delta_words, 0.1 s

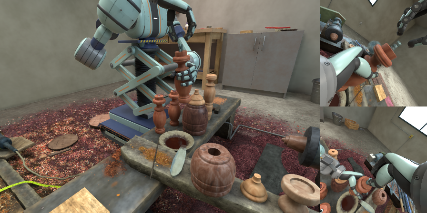R 76 -15 610, 11 99 5, 98 -10 -15, 22, tips 15 28 125, 21 65 125, 4 65 125, -12 66 121. L 57 118 590, -71 19 -68, -70 -2 72, 9, tips 14 -34 125, 21 -61 125, 5 -56 119, -15 -76 123. Camera 722, -1 38 93, 100 3 0

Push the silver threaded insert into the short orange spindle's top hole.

R down 6 tipnear 2 tipleft 2t500499500i500500500m500500500r500500500 L up 1 tipaway 0 close 8t497475492i500505499m500504498r501508499
